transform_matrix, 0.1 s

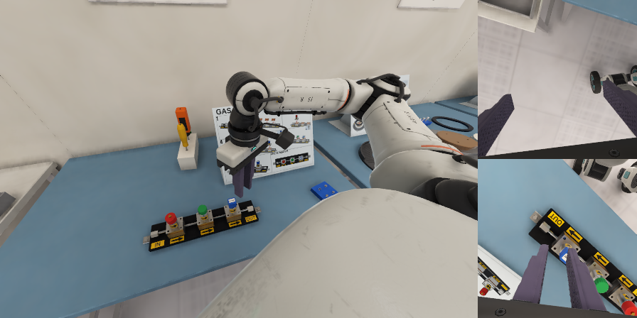R 336 -250 1014, 0 1 -100, -15 99 1, 27. L 329 501 1210, 0 0 -100, 0 -100 0, 128. Base. Head -41 41. Camera 133 -56 1370, 56 -50 -66, -66 -75 0
right matrix: -0.988 -0.152 0.000 0.336 -0.152 0.988 0.005 -0.250 -0.001 0.005 -1.000 1.014; gripper: 0.027
left matrix: 1.000 0.000 0.001 0.329 0.000 -1.000 -0.002 0.501 0.001 0.002 -1.000 1.210; gripper: 0.128
base: 0.000 0.000 0.000
head: -0.721 0.722

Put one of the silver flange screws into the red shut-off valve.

right matrix: -0.919 -0.394 -0.007 0.320 -0.394 0.919 -0.003 -0.295 0.008 0.000 -1.000 1.001
left matrix: 1.000 0.000 0.000 0.329 0.000 -1.000 -0.001 0.501 0.000 0.001 -1.000 1.210
head: -0.720 0.721
